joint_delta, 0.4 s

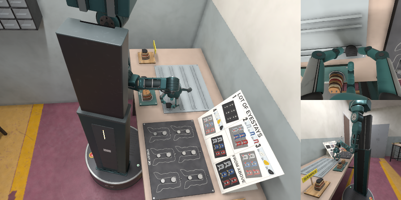R joints 98 1 112 40 -102 112, 108 -312 40, 0 1 -100, -96 29 0, 44, tips 0 -30 153, 26 15 152, -26 15 152. Torso joints 776. Base. Camera -618 -240 979, 60 4 -80, 19 -98 10

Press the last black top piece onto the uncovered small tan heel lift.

R500498491498511491498t500503500i498499500m502499500 B500500500
